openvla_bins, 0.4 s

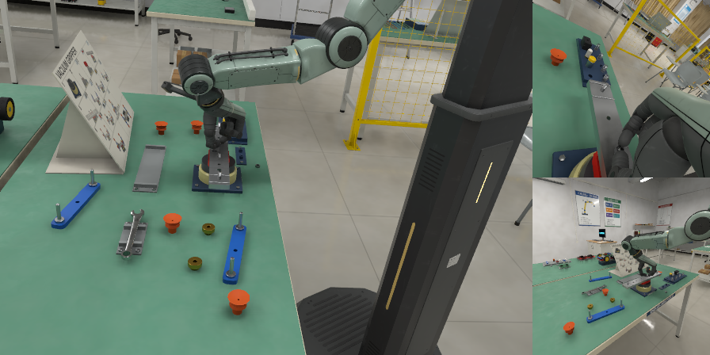R -121 -84 1249, -8 85 52, 55 -39 74, 1, tips 22 41 129, 24 69 131, 8 54 76, -13 51 67. Base. Camera 1432, 11 -87 -48

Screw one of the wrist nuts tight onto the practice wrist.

128 128 130 138 45 81 24 128 124 128 127 135 127 128 127 134 128 126 133 128 128 128
